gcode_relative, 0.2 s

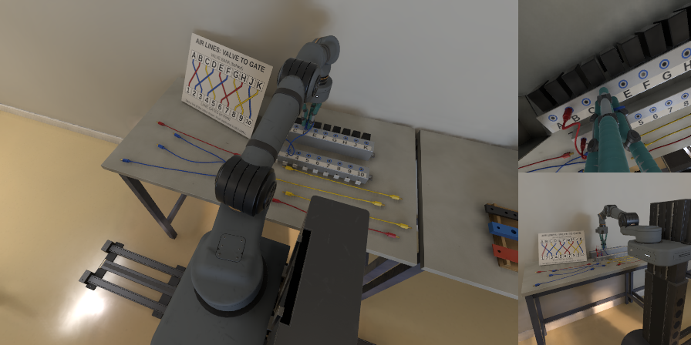R 19 -661 90, 1 1 -100, -96 -26 -1, 13. Base. Camera -38 100 801, 19 -54 -82, -95 -32 0

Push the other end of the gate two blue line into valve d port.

G91 G1 X0.0 Y0.0 Z0.0 A0.0 B0.0 C0.0 S0.0
